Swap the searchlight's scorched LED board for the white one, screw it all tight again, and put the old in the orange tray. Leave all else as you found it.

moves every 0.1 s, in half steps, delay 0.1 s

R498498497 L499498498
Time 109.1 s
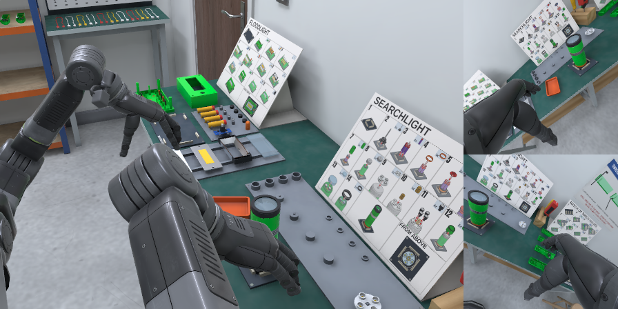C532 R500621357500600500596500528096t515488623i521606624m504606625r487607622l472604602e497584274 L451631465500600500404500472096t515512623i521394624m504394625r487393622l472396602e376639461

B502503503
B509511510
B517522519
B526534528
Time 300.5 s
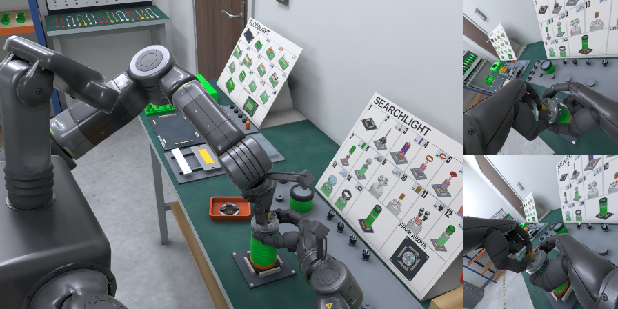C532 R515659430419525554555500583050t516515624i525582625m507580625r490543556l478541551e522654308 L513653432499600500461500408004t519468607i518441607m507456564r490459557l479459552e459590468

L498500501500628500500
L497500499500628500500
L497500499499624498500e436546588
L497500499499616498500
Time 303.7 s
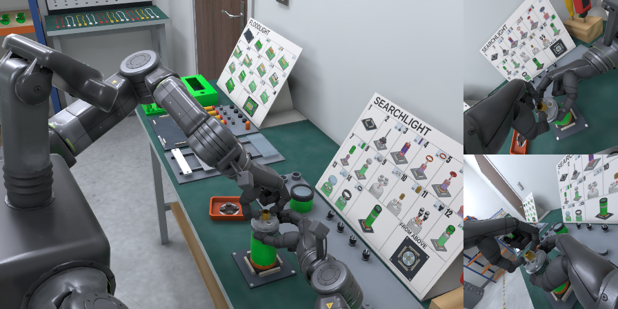C532 R515659430419525554555500583050t516515624i525581625m507580625r490543556l478541551e522654308 L513653432500600500419500442010t517471606i518435608m507457574r490459566l478461559e452597485

L497500499501380502500e552454396
L496500498501380502500e543456397
Rt497550480m500477493 L497498499501378502500
L496500498500378500500
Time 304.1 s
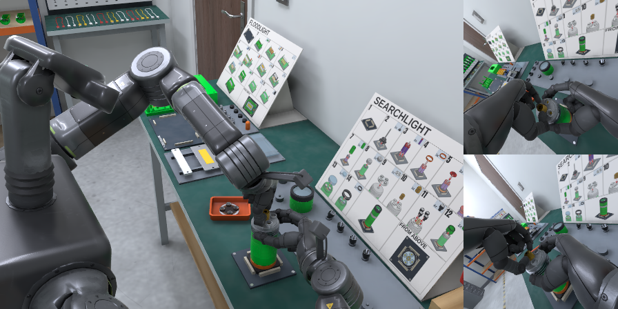C532 R515659430419525554555500583050t516515624i525582625m507580625r490543556l478541551e522655308 L513653432500600500478500402010t517471606i518435608m507457575r490460566l478461559e459591470

L497502499499382503500t500498500i500502500e534516433
L497500499500398500500t500495500i500505500e521496438
L497496499500422500500t500499500e509486453
L498498501500438500500t500501500i500505500e504490465
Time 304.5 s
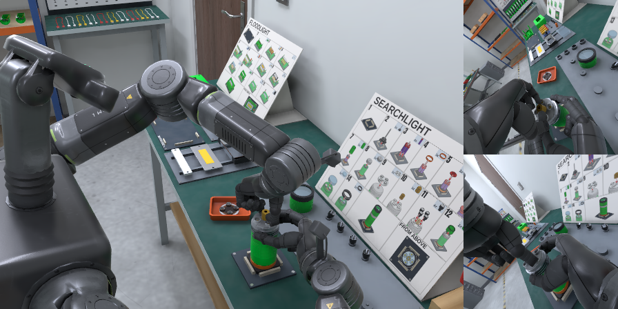C532 R515659430419525553555500583050t516515624i525582625m507580625r490543556l478541551e522654308 L513653431500600500552500415007t517469607i518438608m507457575r490460566l478461559e466593456

L497500502498442501500t501499499i500500499m500500499r500500499e500478458
L499500503500460500500t501495498i500502498m500500497r500500498l501500498e496476463
L498498501500482500500t501492497i501504497r500500497
Lt501492496m500500497r500500497l501500497
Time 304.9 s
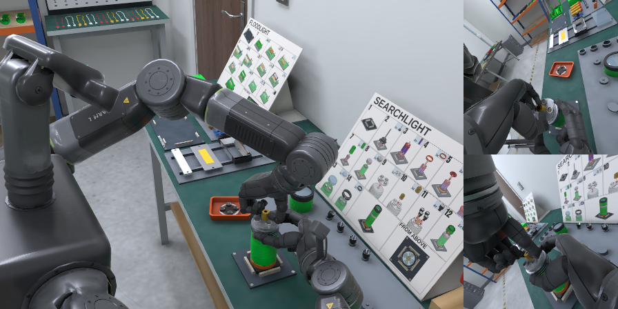C532 R515659430419525554555500583050t516515624i525582625m507580625r490543556l478541551e522654308 L513653431500600500578500437005t517469607i518441606m507457573r490460565l479461558e466589448

L498498504t501491496i501505498m500500497r500500497
Li501505498m500500497r500500497l501500498
Lm500500497r500500497l500500498
L496500505499520498500m500500497r500500497l500500498e498500513
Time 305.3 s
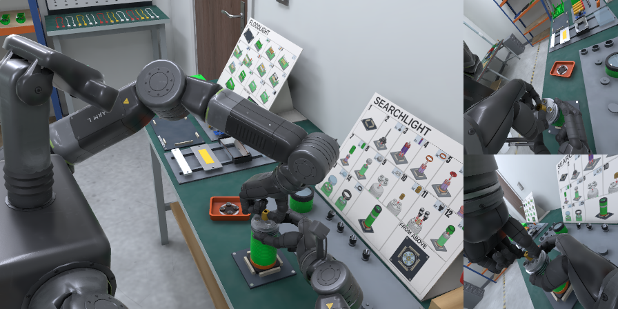C532 R515659430419525554555500583050t516515624i525582625m507580625r490543556l478541551e522654308 L513653431499600500578501437004t517468607i519441607m507456569r490460562l479461556e466589447

L494500506498564501500m500500497l500500498e495510543
L495500508498606501500m500500497r500499497l500499498e494526574
L497500507500626500500e489534589
L499498505499630498500m500499497l500499498
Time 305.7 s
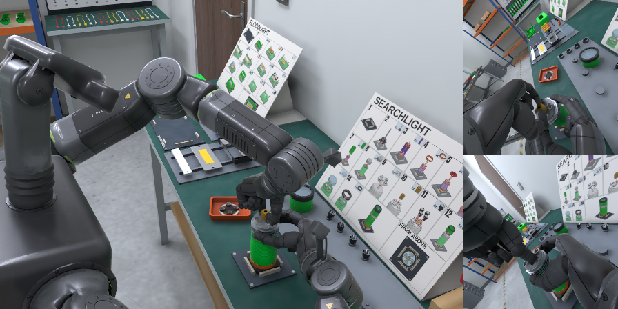C532 R515659430419525554555500583050t516515624i525582625m507580625r490543556l478541551e522654308 L513653431499600500529500404004t518468607i519442607m507456565r490460558l479460553e465593459

L500498504499628498500e460484576
L499498503499628498500r500499499l500499499
L499498503500632500500
L499500503500632500500
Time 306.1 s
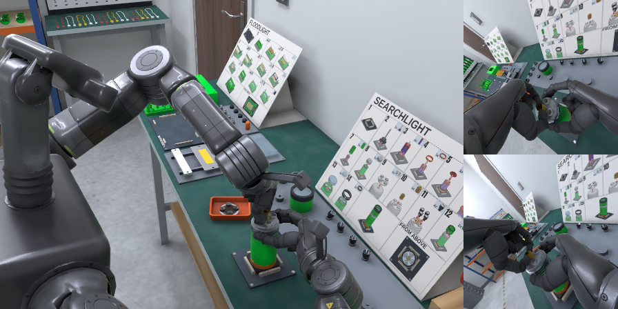C532 R515659430419525554555500583050t516515624i525582625m507580625r490543556l478541551e522654308 L513653432499600500445499416004t518467606i519441607m507455563r490459557l478459551e456591475

L498498501500630500500t500493497i501507497r499499499
L498498501499628498500
L499498498499618498500e439546581
L497500499499612498500
